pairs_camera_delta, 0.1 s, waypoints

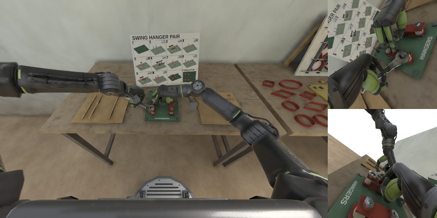R -46 -30 575, -62 49 61, -79 -40 -47, 0, tips 21 44 80, 17 51 125, 6 44 75, -10 40 66, -22 38 60. L -136 -30 590, -9 59 80, -55 64 -53, 5, tips 19 -31 108, 18 -58 108, 7 -45 63, -10 -43 56, -22 -42 51. Base. Head 0 50. Camera 463, 0 -64 -76

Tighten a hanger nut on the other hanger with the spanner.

R: position x=-2 y=+7 z=+7 rotation rx=-0.2 ry=+1.1 rz=-0.3 thumb thumb_x=+0 thumb_y=+0 thumb_z=+0 index index_x=+0 index_y=+0 index_z=-1 middle middle_x=+0 middle_y=+0 middle_z=+0 ring ring_x=+0 ring_y=+0 ring_z=+0 little little_x=+1 little_y=+0 little_z=+0 | L: position x=-2 y=-3 z=+2 rotation rx=+0.0 ry=+0.8 rz=+0.9 grip=-5 thumb thumb_x=+0 thumb_y=-18 thumb_z=-11 index index_x=+3 index_y=+15 index_z=-9 middle middle_x=+0 middle_y=+0 middle_z=+0 ring ring_x=+0 ring_y=+0 ring_z=+0 little little_x=+0 little_y=+0 little_z=+0 | base forward=-1 left=+0 turn_left=+0.0 | head pan=-0.6 tilt=-0.3
